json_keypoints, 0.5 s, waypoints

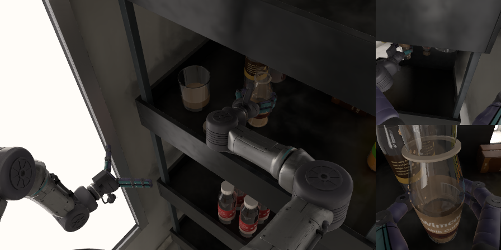R 480 -343 1142, 74 -62 -28, -64 -77 1, 43, tips 0 -28 96, 8 26 97, -8 27 97. L 397 -41 1056, 64 -77 0, 77 64 0, 83, tips 0 73 78, 8 -73 80, -8 -72 80. Camera -86 -173 1771, 62 0 -78, -9 -99 -7
{"right": {"points": [391.6, -269.1, 1175.6, 500.5, -318.5, 1142.2, 460.0, -367.3, 1142.7], "thumb": [0.0, -28.2, 95.6], "index": [7.6, 26.4, 96.6], "middle": [-7.6, 26.5, 96.6]}, "left": {"points": [319.6, 51.1, 1056.5, 436.4, -7.6, 1056.2, 357.4, -74.0, 1056.5], "thumb": [0.0, 73.1, 78.5], "index": [7.6, -72.9, 79.8], "middle": [-7.6, -72.5, 80.3]}}

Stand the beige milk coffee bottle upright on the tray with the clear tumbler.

{"right": {"points": [391.0, -268.7, 1164.3, 495.2, -324.0, 1131.7, 464.2, -361.2, 1131.7], "thumb": [0.0, 11.3, 74.8], "index": [7.6, -8.6, 81.7], "middle": [-7.6, -8.5, 82.2]}, "left": {"points": [319.5, 51.1, 1056.8, 436.3, -7.5, 1056.5, 357.3, -73.9, 1056.8], "thumb": [0.0, 73.1, 79.2], "index": [7.6, -72.7, 80.0], "middle": [-7.6, -73.1, 79.6]}}
